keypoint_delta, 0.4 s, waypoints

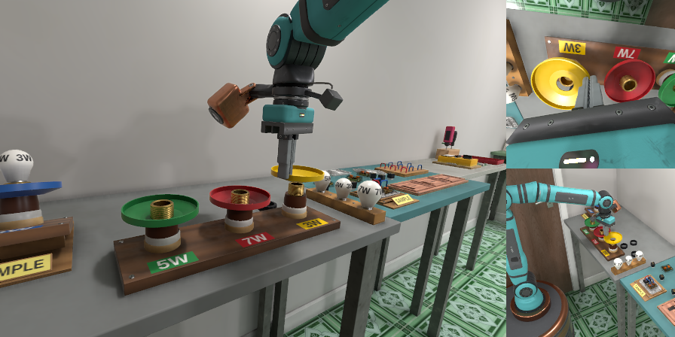R 67 103 470, 0 100 0, -61 0 -79, 1. Camera 978, 1 21 98, 100 -5 0

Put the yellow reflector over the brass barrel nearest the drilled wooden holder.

R501525497497499498503499505
